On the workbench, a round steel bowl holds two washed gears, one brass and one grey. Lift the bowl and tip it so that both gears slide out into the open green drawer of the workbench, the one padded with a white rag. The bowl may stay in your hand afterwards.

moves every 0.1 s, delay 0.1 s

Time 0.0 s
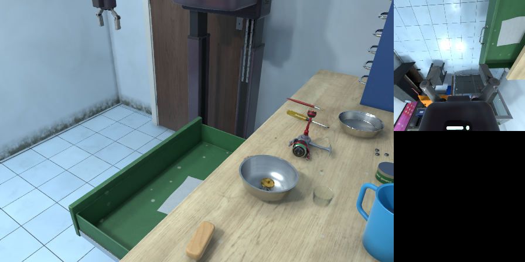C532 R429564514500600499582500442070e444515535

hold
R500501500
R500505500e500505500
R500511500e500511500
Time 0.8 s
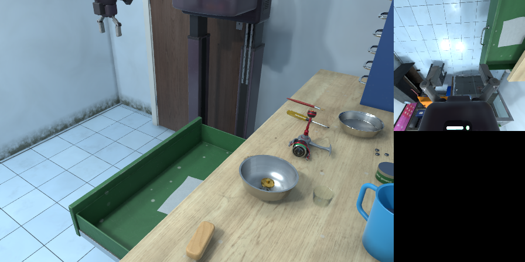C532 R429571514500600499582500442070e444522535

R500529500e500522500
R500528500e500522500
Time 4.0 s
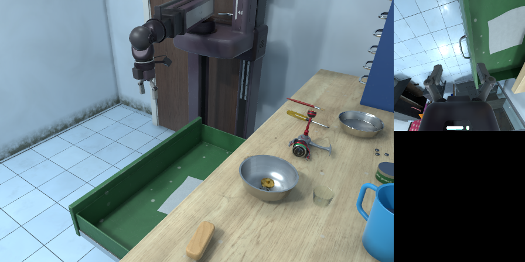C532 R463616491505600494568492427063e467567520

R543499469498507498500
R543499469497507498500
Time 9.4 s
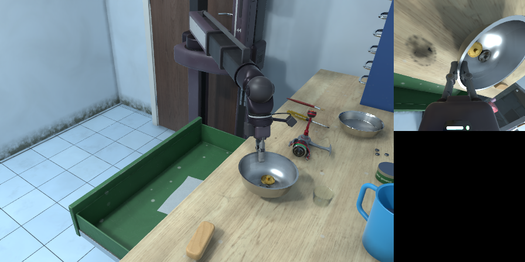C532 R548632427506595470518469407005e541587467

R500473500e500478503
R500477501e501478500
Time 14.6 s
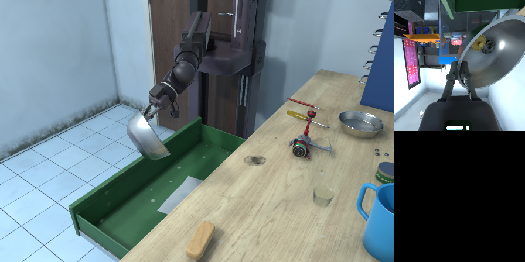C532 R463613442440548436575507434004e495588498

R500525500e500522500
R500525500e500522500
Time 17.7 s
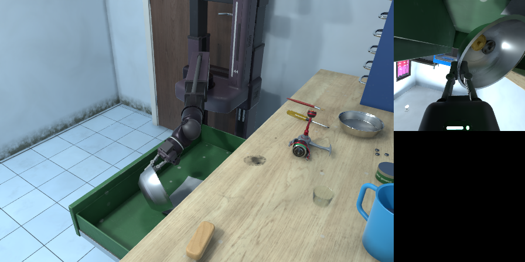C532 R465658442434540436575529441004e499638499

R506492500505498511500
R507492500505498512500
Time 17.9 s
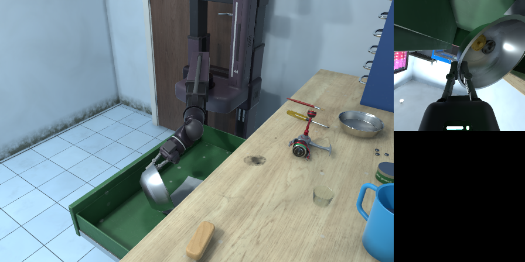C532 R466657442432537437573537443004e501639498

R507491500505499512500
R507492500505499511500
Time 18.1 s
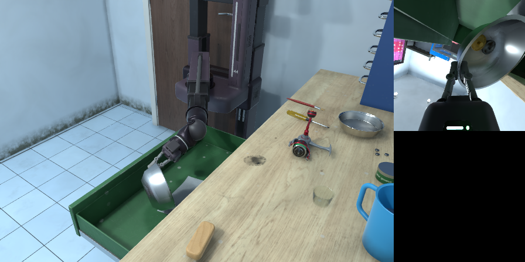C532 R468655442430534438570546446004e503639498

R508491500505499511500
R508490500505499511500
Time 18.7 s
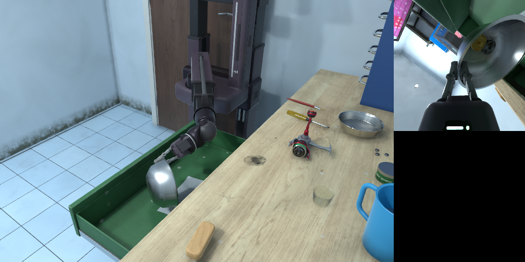C532 R474650442423523440556569454004e511639497

R509490499505500511500
R510490499505501511500
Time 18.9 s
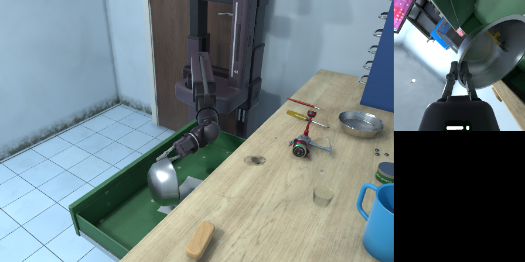C532 R475648442421519441550575457004e513639496

R510489500505501511500
R510489500505501511500
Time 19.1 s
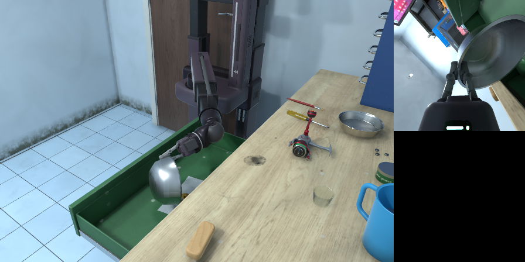C532 R478646442419514443543580459004e516639495

R510488502502501509500
R509487502499501508500
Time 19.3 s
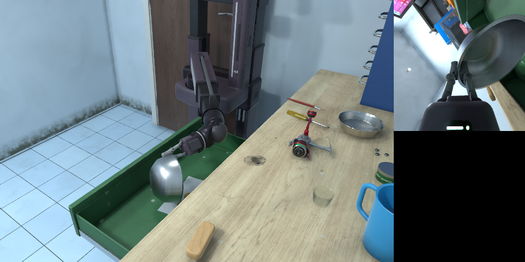C532 R480644442418510444536585462004e518639495

R506489503498500506500
R505492502498500504500
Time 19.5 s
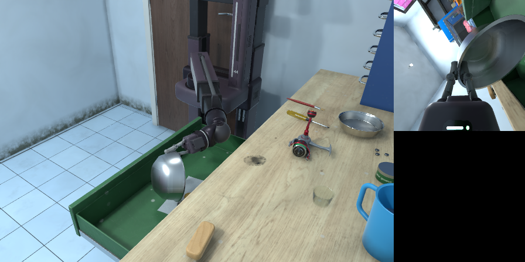C532 R482641443417505444531587461004e520639495

R503495501
hold
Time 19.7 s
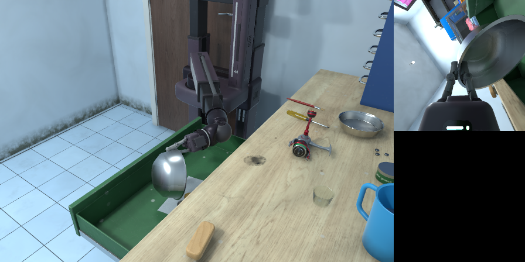C532 R483640443417502444529587460004e521639496

hold
R500498500
R500496500
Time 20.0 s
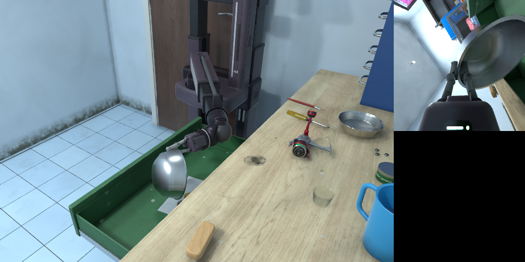C532 R483640443417502444529587460004e522639496

R500491501e500492501
R500486500e500487501
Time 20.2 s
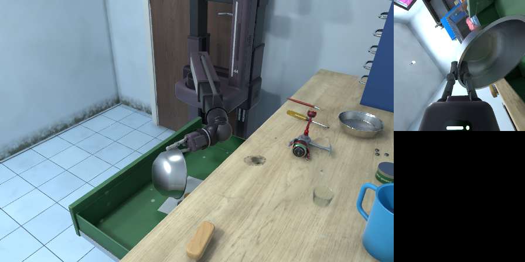C532 R483639443417502444529587460004e522638496

R500480500e500482500
R500475500e500479500
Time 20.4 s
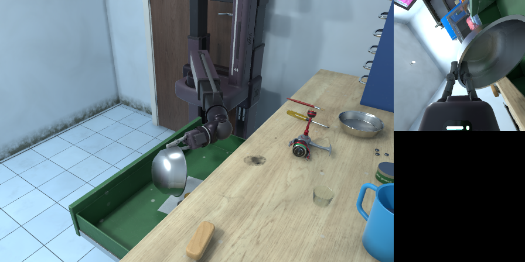C532 R483636443417502444529587460004e522635496

R500471500e500478501
R500472500e500478500
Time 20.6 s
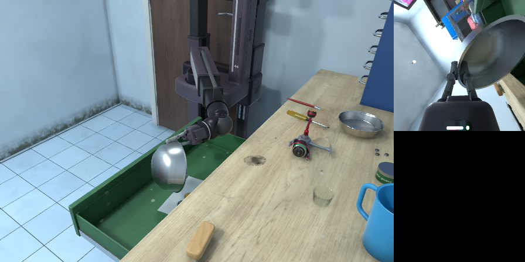C532 R483631443417502444529587460004e522630496

R500473500e500478501
R500473500e500478501
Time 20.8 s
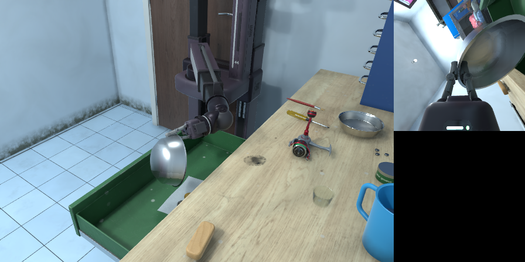C532 R483626443417500444528587459004e522625496

R500473500501500499500e500478501
R500475500e500478501
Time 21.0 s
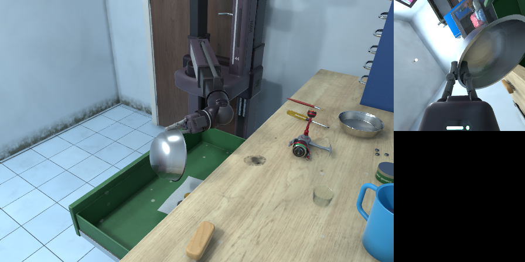C532 R483620443417500444528587459004e522620496

R500475500e499478501
R500474500e499478501
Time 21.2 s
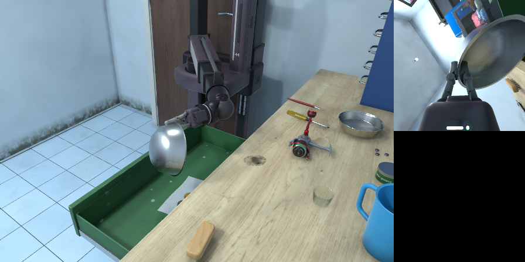C532 R483615443417500444528587459004e522615496

R500473500e499478501
R500474500e499478501
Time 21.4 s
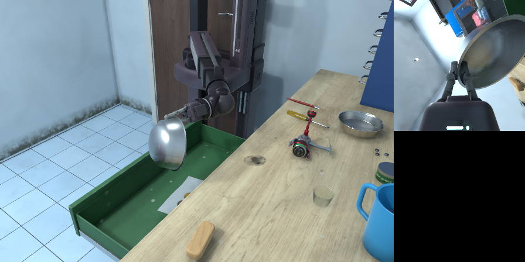C532 R483610443417500444528587459004e522610496

R500475500e499478501
R500475500e499478501
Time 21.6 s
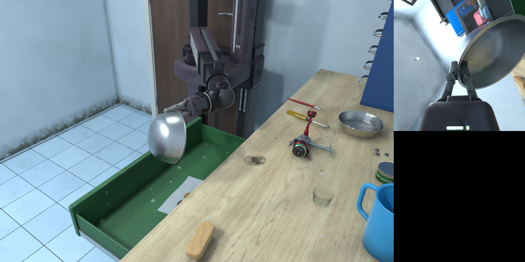C532 R483605443417500444527587459004e522605496

R500475500e499478501
R500476500e499478501
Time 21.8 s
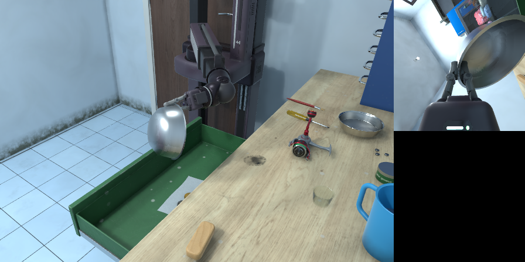C532 R483600443417500444528587459004e522600496

R500480500e499478501
R500486500e499484501
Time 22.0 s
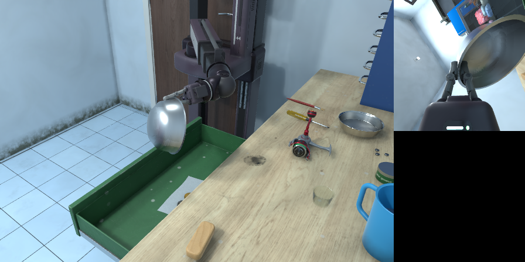C532 R483596443417500444528587459004e522595496

R500493500e499493501
hold
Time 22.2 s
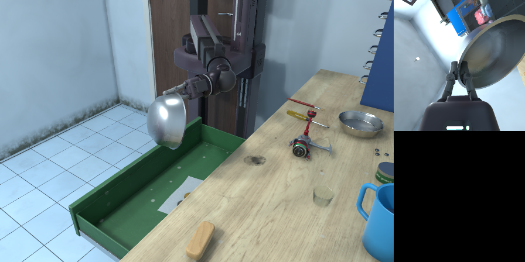C532 R483592443417502444529587460004e522591496

hold
R498505500500501496500
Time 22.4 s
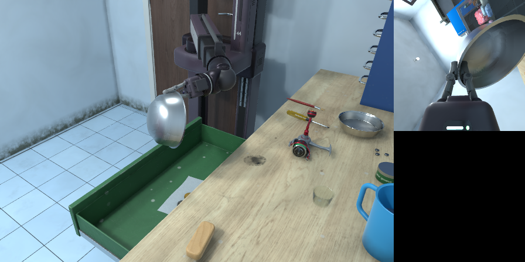C532 R483592443417502444529587460004e522591496

R497512500500502491500
R495519500500503487500
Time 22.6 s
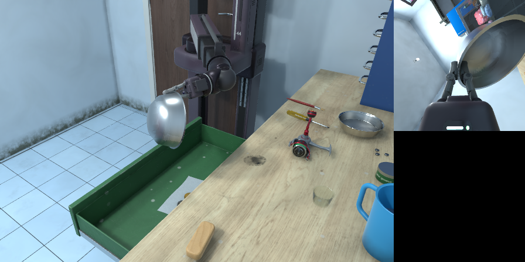C532 R483593443417503444531586460004e521591495

R494524499501505483500
R494527499501505482500
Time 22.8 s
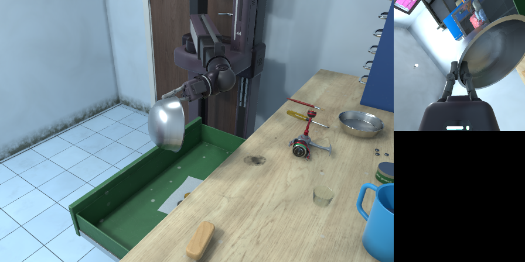C532 R482597443417511446538583459004e521591495

R494527499501505481500
R493527500501505481500
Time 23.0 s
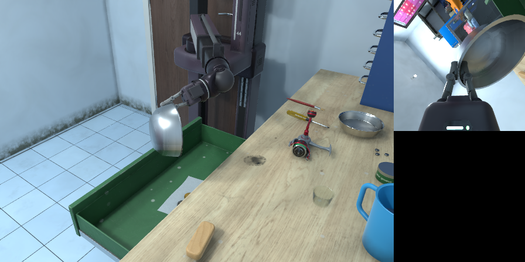C532 R480602443417523449547578458004e520591493

R493526500502505481500
R494526500502505482500
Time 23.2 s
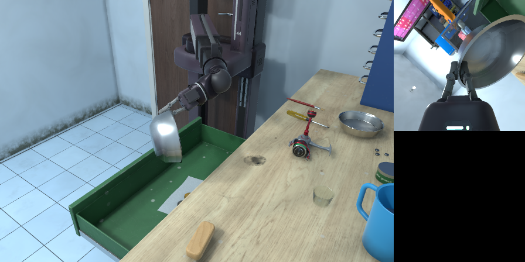C532 R479608443419535453556571456004e517591491

R494525500501505482500
R494524500501505481500
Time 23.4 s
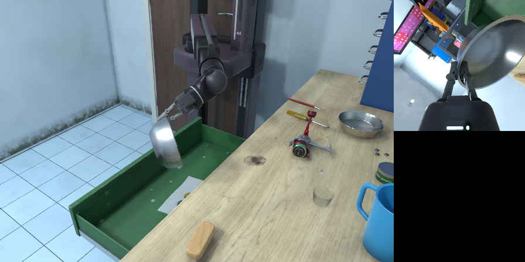C532 R477614443423546456563563455004e515591489

R494522500501505481500
R494521500501505482500
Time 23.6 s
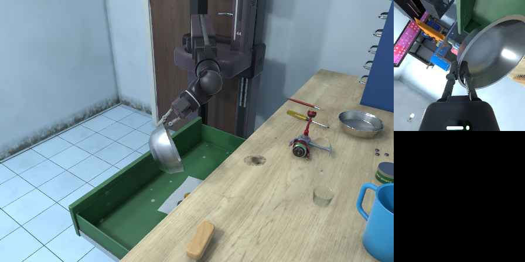C532 R476619443429557459570554453004e511591488

R494521500501505482500
R494520501501505482500
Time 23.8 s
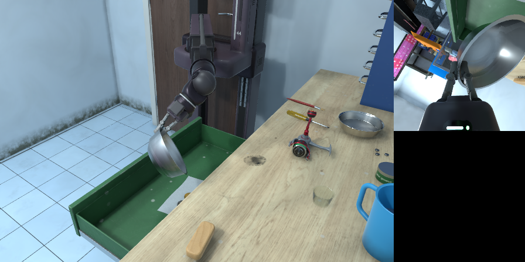C532 R475623443436567462575545451004e507591486

R494519501501505481500
R495517501501505481500
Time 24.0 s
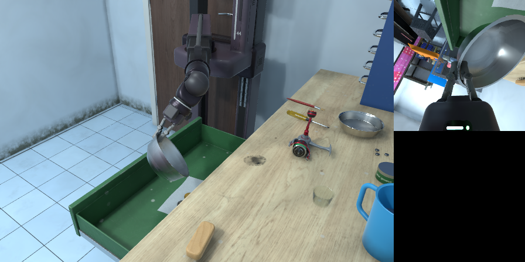C532 R473628443444575465578535448004e503591485

R495514501501505482500
R496512501502505482500
